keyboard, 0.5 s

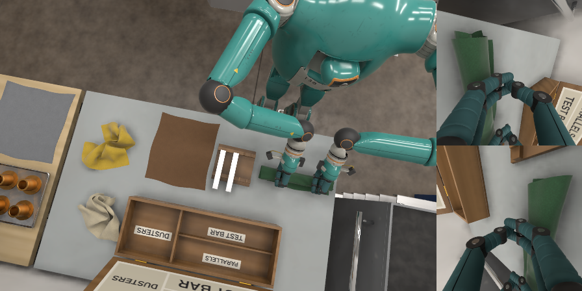R 231 902 9, -14 71 -69, 15 70 70, 0, tips 0 0 143, 12 0 144, -12 0 144. L 364 902 -16, -15 71 -68, -15 -70 -70, 0, tips 0 0 143, 12 -1 145, -12 -1 144. Base. Camera 1804, 0 99 17, 100 0 0

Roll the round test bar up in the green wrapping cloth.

R> d4 f9 w21 i11 l2 thumb 0 -23 14 index 0 19 10 middle 0 19 10 L> d5 f9 w20 i11 l2 thumb 0 22 12 index 0 -19 10 middle 0 -19 8
